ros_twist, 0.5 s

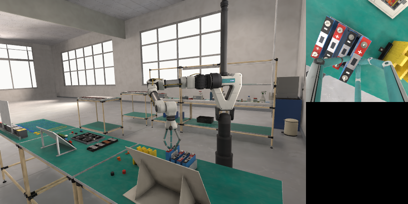R 308 -459 136, 0 0 -100, -53 -85 0, 17, tips 0 -27 199, 6 7 196, -6 7 196. Base. Camera 1419 -467 622, -99 -10 -14, -9 99 -4

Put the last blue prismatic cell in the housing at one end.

twist: {linear: {x: 0.000, y: 0.000, z: -0.086}, angular: {x: 0.00, y: 0.00, z: 0.00}}
gripper: {position: 0.002}
thumb: {thumb_x: 0.000, thumb_y: -0.018, thumb_z: 0.010}
index: {index_x: -0.006, index_y: 0.022, index_z: 0.004}
middle: {middle_x: 0.006, middle_y: 0.022, middle_z: 0.005}
cmd_vel: {linear: {x: 0.000, y: 0.000}, angular: {z: 0.000}}
